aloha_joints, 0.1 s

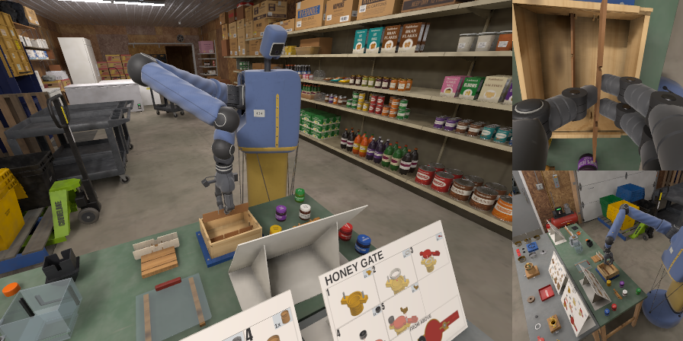R joints 114 31 -122 103 -71 18 -48, 758 -184 939, -6 -5 -100, -90 -44 7, 0, tips 0 -9 176, 15 10 177, -15 10 177. Torso joints 656. Base. Camera 1524 -38 1485, -90 -3 -44, -2 100 -2
[1.987, 0.535, -2.124, 1.796, -1.238, 0.307, -0.830, 0.00, 0.000, -0.009, 0.176, 0.015, 0.010, 0.177, -0.015, 0.010, 0.177, 0.656, 0.000, 0.000, 0.000]

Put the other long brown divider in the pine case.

[1.977, 0.537, -2.122, 1.795, -1.232, 0.303, -0.829, 0.00, 0.000, 0.012, 0.164, 0.015, -0.007, 0.169, -0.015, -0.007, 0.169, 0.656, 0.000, 0.000, 0.000]
